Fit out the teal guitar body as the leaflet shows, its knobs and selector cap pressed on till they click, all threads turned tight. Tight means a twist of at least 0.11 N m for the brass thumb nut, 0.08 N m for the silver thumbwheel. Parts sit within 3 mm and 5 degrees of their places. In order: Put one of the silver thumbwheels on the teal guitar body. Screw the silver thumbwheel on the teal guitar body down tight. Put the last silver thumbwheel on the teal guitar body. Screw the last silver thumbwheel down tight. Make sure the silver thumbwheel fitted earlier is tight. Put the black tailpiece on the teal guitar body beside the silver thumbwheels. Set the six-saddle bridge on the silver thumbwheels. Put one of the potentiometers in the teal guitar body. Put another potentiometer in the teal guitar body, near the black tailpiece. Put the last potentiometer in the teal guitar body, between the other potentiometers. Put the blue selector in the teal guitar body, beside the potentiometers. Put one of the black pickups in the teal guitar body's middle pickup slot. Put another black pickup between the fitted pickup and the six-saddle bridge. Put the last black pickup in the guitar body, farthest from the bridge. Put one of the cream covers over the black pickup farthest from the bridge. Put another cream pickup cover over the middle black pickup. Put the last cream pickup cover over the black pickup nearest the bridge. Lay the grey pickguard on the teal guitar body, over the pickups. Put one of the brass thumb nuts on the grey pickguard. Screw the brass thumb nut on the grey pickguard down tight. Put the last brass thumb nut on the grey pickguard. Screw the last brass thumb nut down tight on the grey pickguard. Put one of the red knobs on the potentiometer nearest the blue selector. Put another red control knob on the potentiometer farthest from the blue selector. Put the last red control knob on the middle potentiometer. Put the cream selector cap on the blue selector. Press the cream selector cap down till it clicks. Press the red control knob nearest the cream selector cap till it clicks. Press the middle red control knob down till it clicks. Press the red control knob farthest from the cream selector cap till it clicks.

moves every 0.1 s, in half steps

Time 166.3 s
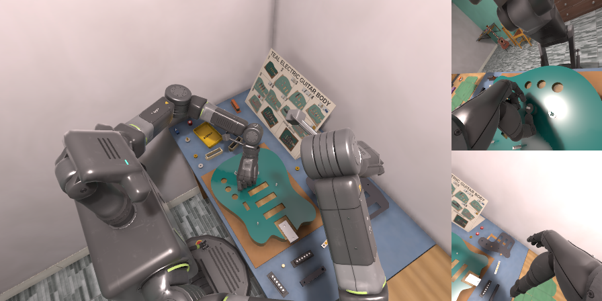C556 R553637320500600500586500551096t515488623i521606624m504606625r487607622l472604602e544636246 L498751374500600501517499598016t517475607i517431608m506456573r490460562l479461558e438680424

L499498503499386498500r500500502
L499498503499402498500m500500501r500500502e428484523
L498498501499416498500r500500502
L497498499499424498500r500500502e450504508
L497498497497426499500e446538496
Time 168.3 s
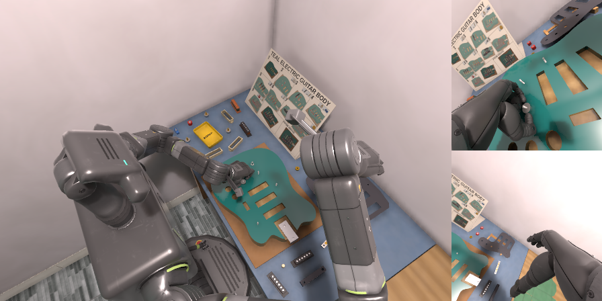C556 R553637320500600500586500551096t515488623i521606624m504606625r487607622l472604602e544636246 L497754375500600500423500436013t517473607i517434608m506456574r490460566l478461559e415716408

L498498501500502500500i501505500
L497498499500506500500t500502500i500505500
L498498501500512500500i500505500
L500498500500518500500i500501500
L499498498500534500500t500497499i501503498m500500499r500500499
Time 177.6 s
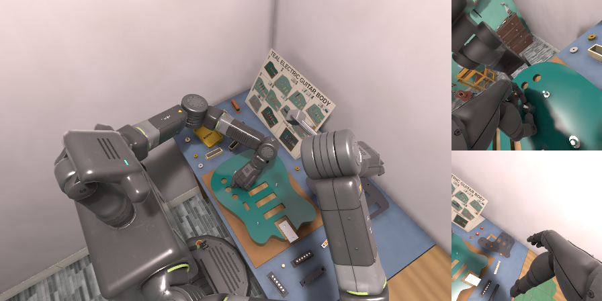C556 R553637320500600500586500551096t515488623i521606624m504606625r487607622l472604602e544636246 L498753373500600500586500551015t518474607i517433608m507455563r490457556l478458551e454683413

L501482502499404498500m500500506r500502504l501503505e434500544
L499486503500396500500t500499500m500500506r500502507l501502505e422498546
L499490503500394500500i500500499m500501505l500500503e415500542
L499494503499392498500r500500504l500500502e409498537
L499496503499392498500r500500502l500500502
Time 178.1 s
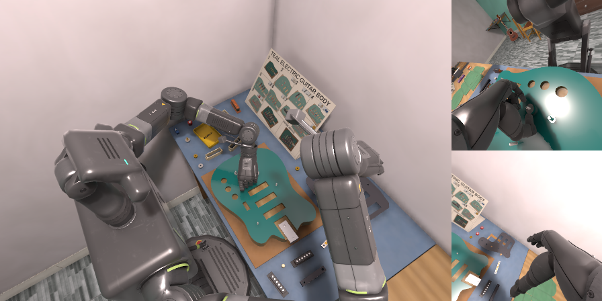C556 R553637320500600500586500551096t515488623i521606624m504606625r487607622l472604602e544636246 L498751374500600501503499600016t517475607i517432608m507457573r490460565l478460558e433683424

L499498503499402498500m500500501
L498498501499412498500r500500501
L498498501499416498500
L496500499499418498500e448514502
L497498497498420501500e446548488
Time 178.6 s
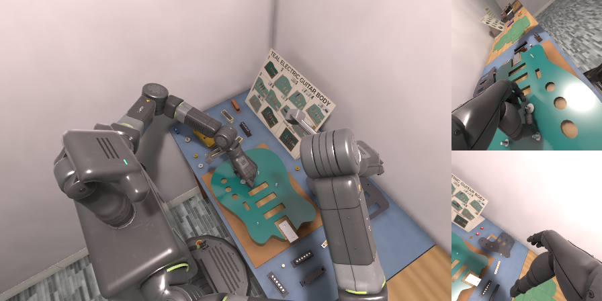C556 R553637320500600500586500551096t515488623i521606624m504606625r487607622l472604602e544636246 L498751375500600501428500570015t517474607i517431607m507457574r490460566l478461560e416683428

L497500497498414501500e447580471
L496504501502406499500e458586461
L497508503502400499500
L499512503501394497500
L500514500502404499500
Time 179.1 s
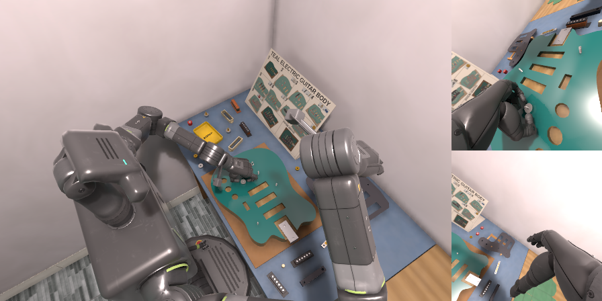C556 R553637320500600500586500551096t515488623i521606624m504606625r487607622l472604602e544636246 L497752375500600500400500500015t517474607i517431607m507457574r490460566l478461560e407704418

L500510500502424499500
L498506501502452499500
hold
L497500499501496502500
hold
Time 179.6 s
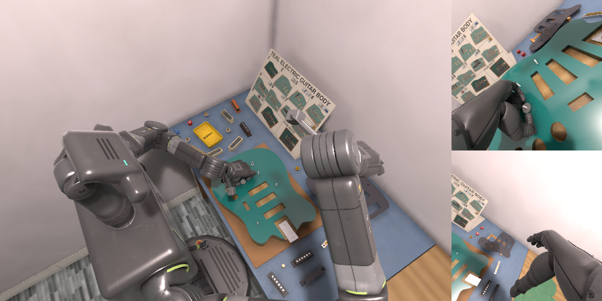C556 R553637320500600500586500551096t515488623i521606624m504606625r487607622l472604602e544636246 L497754375501600500411501454015t517474607i517431607m507457574r490460566l478461560e411713411

hold
Lt500495500i500505500
hold
L499500498500502500500
L499500498500504500500t500501500i500505500
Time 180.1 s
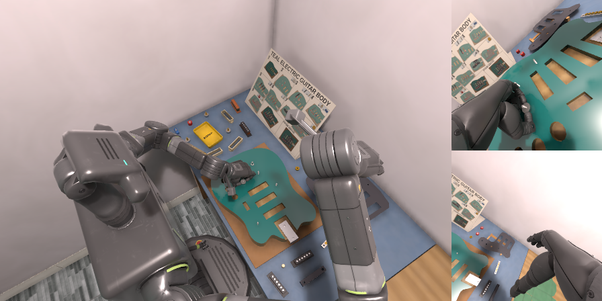C556 R553637320500600500586500551096t515488623i521606624m504606625r487607622l472604602e544636246 L497754375500600500411500454009t517471607i518436608m507457574r490460566l478461560e411713411

L498498501500508500500t500503499i500505500
L498498501500514500500
L500498500500528500500t500498499i500502499
L499498498500544500500t501494498i501504497m500500497r500500497l500500498
L497498499500566500500t501491497i501507495l501500497
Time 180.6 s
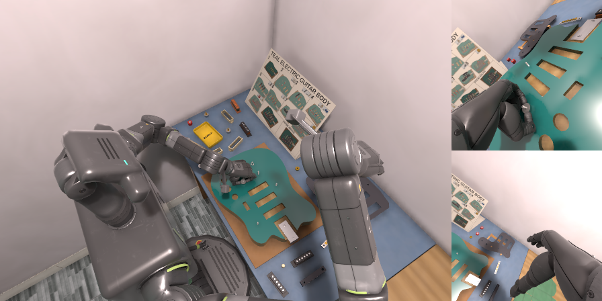C556 R553637320500600500586500551096t515488623i521606624m504606625r487607622l472604602e544636246 L497754375500600500402500481008t517471606i518438608m507457573r490460565l478461559e409708415

L499500498500588500500m500500497r500500497e491428551
L499500498500596500500i502508496m500500497r500500497l501499497
L501498497498594501500m500500497r500500497e523426541
L501498496498588501500m500500497l500500498e544420539
L501498497499582498500i501509496m500500497r500500497l500500498e555426529
